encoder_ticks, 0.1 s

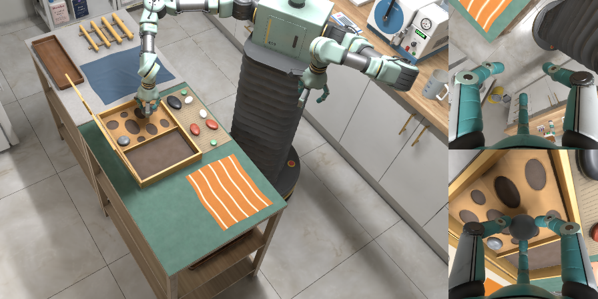R joints 86 67 -114 95 -119 71 103, 459 -455 91, 7 -4 -100, 1 100 -4, 46, tips 0 -31 146, 26 15 146, -27 16 146. L joints 118 46 -88 125 -102 119 -90, 359 192 421, 0 0 -100, -64 -77 0, 73, tips 0 45 146, 39 -22 146, -39 -22 146. Torso joints 496. Base. Camera 1543 291 1604, -56 -19 -81, -42 90 9
3029,2806,753,3132,694,2857,3219,46,0,-31,146,26,15,146,-27,16,146,3396,2573,1043,3465,890,3406,1028,73,0,45,146,39,-22,146,-39,-22,146,496,0,0,2048

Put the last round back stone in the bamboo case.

3010,2771,774,2958,760,2827,3085,31,0,-22,144,17,10,142,-15,8,142,3396,2573,1043,3465,890,3406,1028,74,0,45,147,39,-22,146,-39,-22,146,496,0,0,2048
